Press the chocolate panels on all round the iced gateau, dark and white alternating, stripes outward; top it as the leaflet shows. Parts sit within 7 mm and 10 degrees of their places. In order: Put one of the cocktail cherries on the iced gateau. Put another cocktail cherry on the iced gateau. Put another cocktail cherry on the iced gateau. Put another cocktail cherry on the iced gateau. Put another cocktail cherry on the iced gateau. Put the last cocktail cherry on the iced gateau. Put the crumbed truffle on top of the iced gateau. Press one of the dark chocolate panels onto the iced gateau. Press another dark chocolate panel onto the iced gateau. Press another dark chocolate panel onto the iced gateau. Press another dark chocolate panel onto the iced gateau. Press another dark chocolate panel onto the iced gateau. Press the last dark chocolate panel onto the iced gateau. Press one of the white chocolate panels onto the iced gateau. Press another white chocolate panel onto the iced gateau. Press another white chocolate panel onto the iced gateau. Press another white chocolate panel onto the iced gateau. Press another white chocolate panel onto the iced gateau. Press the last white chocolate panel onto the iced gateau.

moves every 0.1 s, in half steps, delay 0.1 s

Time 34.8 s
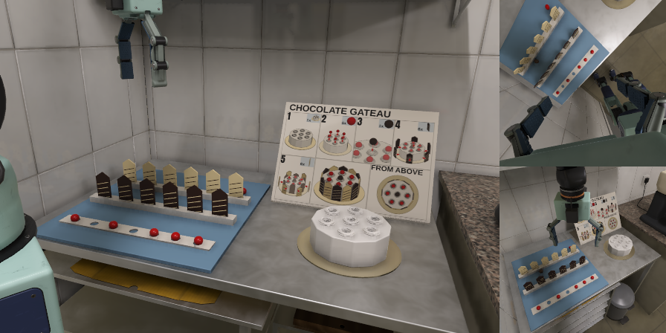C519 R448524431500600499563500422138e432427349

hold
B504503500
B515510500
B528518500
B536524500
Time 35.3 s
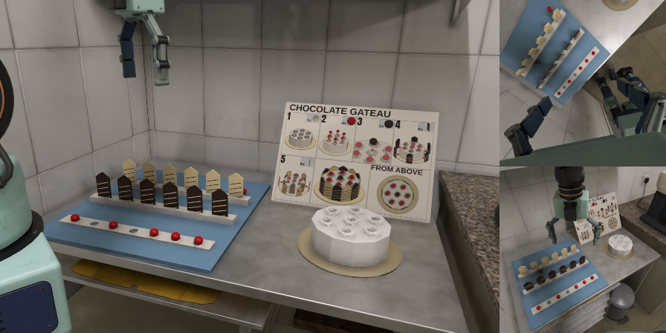C519 R449524435500600500563500422138e433427352

B536524500
B529520500
B516510500
hold
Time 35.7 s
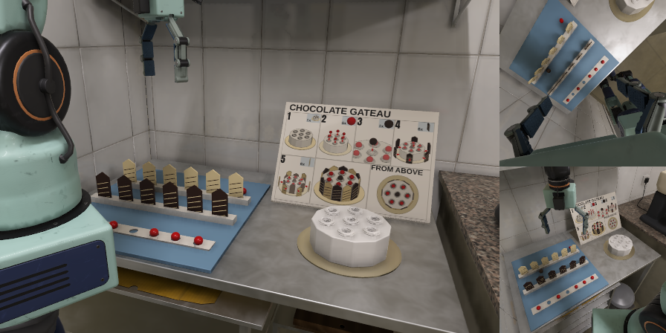C519 R455525452500600499563499422138e438427369

hold
hold
hold
hold
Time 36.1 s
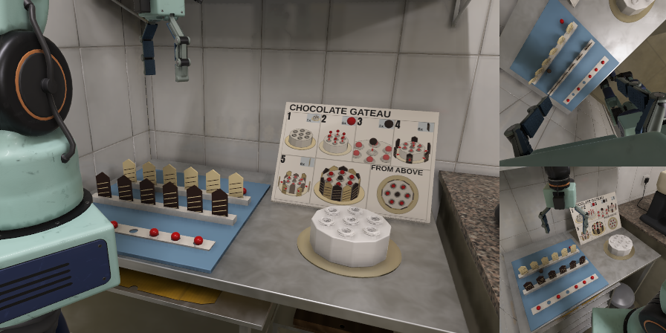C519 R455524452500600499563500422138e439427370

hold
R480522500500490500460
R457548501500478500460
R436570501500468500460
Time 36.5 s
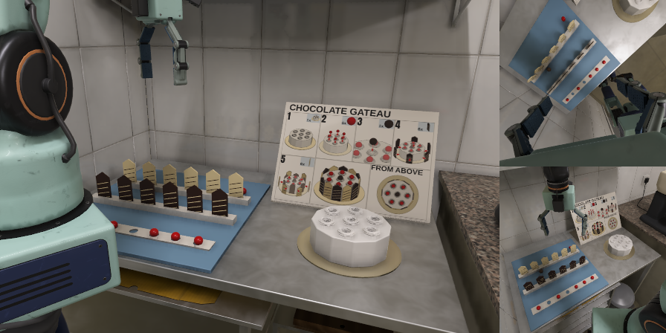C519 R452527451500600499567500425135e439427370

R424582500500460500460
R420586499500458500460
R420588499502458500460
R418590501502458500460
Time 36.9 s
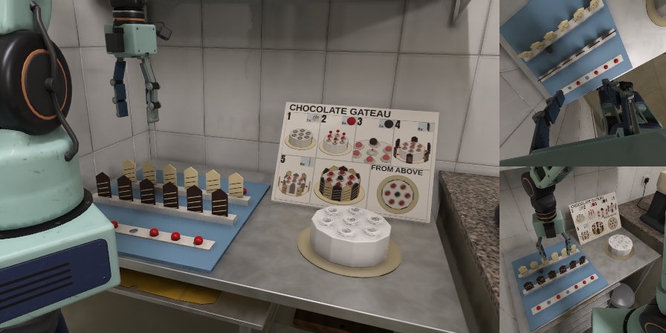C519 R436545452500600499585499448082e437429376

R418588501502458500460
R420586501502458500500
R420588499502458500500
R418588499500458502500
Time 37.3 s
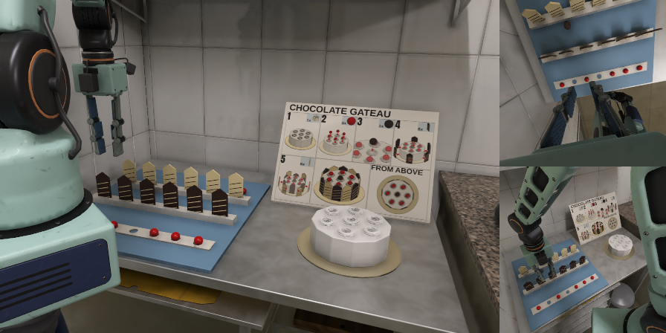C519 R418565452501600500598499478035e433434388

R420588499500458502500
R424588502502460500500
R426586501502462500500
R441574498502472500500
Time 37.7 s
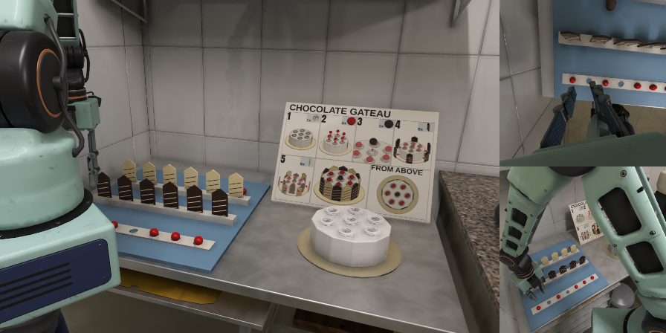C519 R401585452501600499600499509035e426443403

R461556500502480502500
R484530501
hold
hold
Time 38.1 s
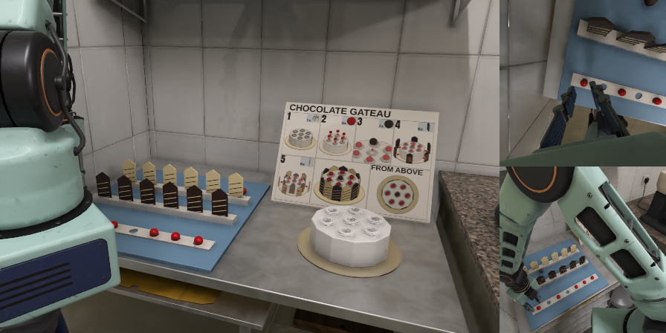C519 R394595452500600500598500522035e420452411

R500498500500500500500
hold
R500502500
R502520500
